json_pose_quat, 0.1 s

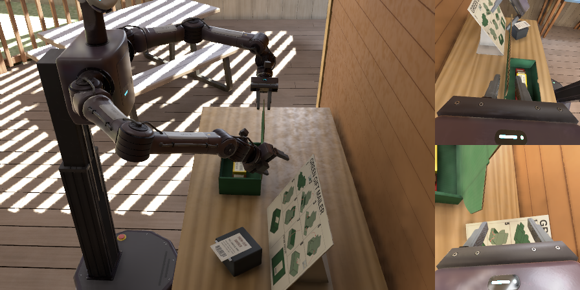R 677 -168 1030, 63 46 -62, 71 -1 71, 85. L 639 151 1085, -2 -77 -64, -100 1 2, 31. Base. Camera 578 -1402 1950, -7 82 -56, 100 7 -2
{"right": {"position": [0.677, -0.168, 1.030], "rotation": [0.107, 0.572, 0.695, 0.421], "gripper": 0.085}, "left": {"position": [0.639, 0.151, 1.085], "rotation": [0.307, 0.639, -0.642, 0.293], "gripper": 0.031}, "base": [0.000, 0.000, 0.000]}

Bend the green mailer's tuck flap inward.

{"left": {"position": [0.639, 0.150, 1.085], "rotation": [0.306, 0.639, -0.642, 0.293], "gripper": 0.000}}
